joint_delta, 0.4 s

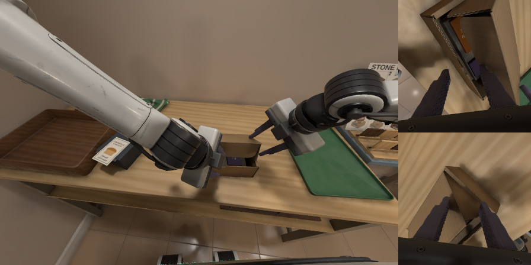R joints 111 67 -106 133 -98 71 -46, 421 -218 140, 36 15 -92, -84 -37 -39, 54. L joints 132 3 -126 125 -113 32 19, 371 -77 113, 35 -39 -85, 79 -37 50, 54. Torso joints 319. Base. Head -3 46. Camera 150 -4 489, 69 -4 -72, -5 -100 0

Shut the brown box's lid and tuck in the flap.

R483483500443582510411499 L462495499508442528542501 B500500500
